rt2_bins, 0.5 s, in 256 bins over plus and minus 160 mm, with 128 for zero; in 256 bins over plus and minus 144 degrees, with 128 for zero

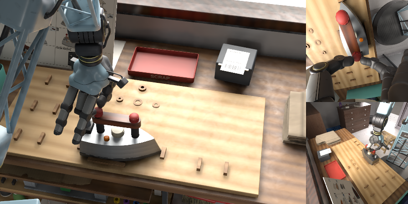R 511 -229 162, -1 1 -100, -80 59 2, 14, tips 0 -19 156, 30 125 157, 0 18 160, -30 125 157. Base. Camera -401 -324 1088, 71 -5 -71, -8 -100 -2

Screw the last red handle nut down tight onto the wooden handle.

0 129 128 128 128 128 80 255 128 129 127 128 123 132 128 124 126 128 122 133 128 128 128
